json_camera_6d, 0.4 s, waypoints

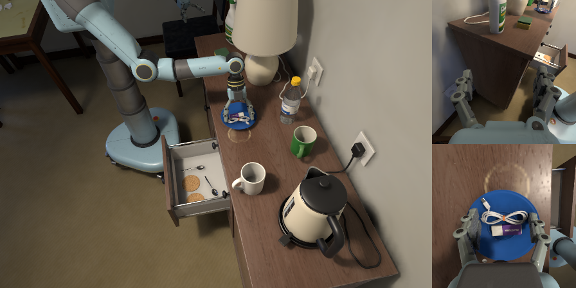R 93 -103 1119, 11 82 56, -99 14 -1, 85. L -116 -732 1566, 61 77 -21, -77 51 -37, 104. Camera 1661, -6 -58 -81
{"right": {"position": [0.093, -0.103, 1.119], "rotation": [0.093, 0.553, -0.828, -0.989, 0.144, -0.015], "gripper": 0.085}, "left": {"position": [-0.116, -0.732, 1.566], "rotation": [0.177, -0.389, -0.904, -0.775, 0.511, -0.371], "gripper": 0.104}}

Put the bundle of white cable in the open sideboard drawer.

{"right": {"position": [0.071, -0.130, 1.081], "rotation": [0.151, 0.551, -0.820, -0.981, 0.183, -0.058], "gripper": 0.076}, "left": {"position": [-0.116, -0.732, 1.566], "rotation": [0.176, -0.389, -0.904, -0.775, 0.511, -0.371], "gripper": 0.104}}
